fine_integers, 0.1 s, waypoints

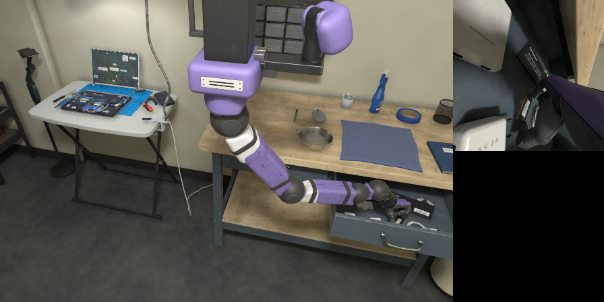R 646 222 7, 40 -28 -88, 54 84 -2, 29, tips 14 16 112, 15 87 111, 7 32 70, -8 29 64, -18 31 56. Base. Camera 180 -802 1042, -18 77 -61, 97 23 0
64601,22195,698,7397,25498,-2173,2861,1402,1565,11177,1515,8665,11103,675,3187,7024,-795,2888,6391,-1789,3130,5616,0,0,0

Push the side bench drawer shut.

64593,22186,956,7363,25457,-2274,3205,1423,1297,11690,1514,8955,11560,671,3204,7084,-818,2875,6315,-1621,3133,5630,22,-1,0
